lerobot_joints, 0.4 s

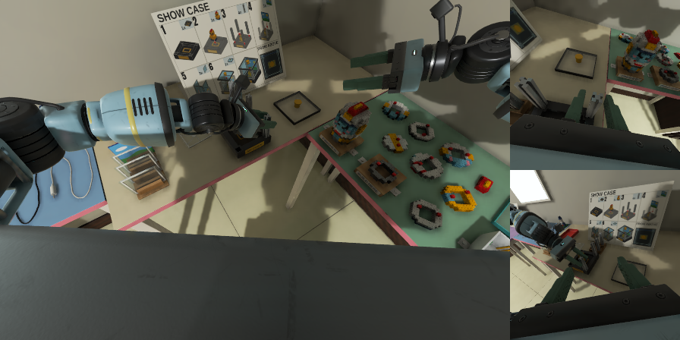R joints 110 58 -86 91 -39 41 -63, 608 -199 251, 33 85 -41, 93 -36 0, 80. L joints 102 30 -96 94 -131 24 32, 602 -13 99, 48 -68 -55, -81 -58 0, 34. Torso joints 399. Base. Head 3 60. Camera 183 3 526, 50 3 -87, 5 -100 0
{"right_j1.pos": 110.4, "right_j2.pos": 58.0, "right_j3.pos": -86.0, "right_j4.pos": 91.1, "right_j5.pos": -39.3, "right_j6.pos": 41.2, "right_j7.pos": -63.1, "right_grip.pos": 73, "left_j1.pos": 102.3, "left_j2.pos": 29.8, "left_j3.pos": -96.4, "left_j4.pos": 94.4, "left_j5.pos": -130.8, "left_j6.pos": 23.7, "left_j7.pos": 31.6, "left_grip.pos": 31, "t1.pos": 398.7, "forward.pos": 0.0, "left.pos": 0.0, "turn_left.pos": 0.0, "pan.pos": 3.0, "tilt.pos": 60.1}

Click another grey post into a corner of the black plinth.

{"right_j1.pos": 110.6, "right_j2.pos": 58.0, "right_j3.pos": -86.0, "right_j4.pos": 91.1, "right_j5.pos": -39.3, "right_j6.pos": 41.2, "right_j7.pos": -62.9, "right_grip.pos": 73, "left_j1.pos": 111.1, "left_j2.pos": 31.5, "left_j3.pos": -98.9, "left_j4.pos": 96.1, "left_j5.pos": -119.7, "left_j6.pos": 23.9, "left_j7.pos": 27.4, "left_grip.pos": 31, "t1.pos": 397.7, "forward.pos": -0.1, "left.pos": 0.0, "turn_left.pos": 0.0, "pan.pos": 3.1, "tilt.pos": 60.0}
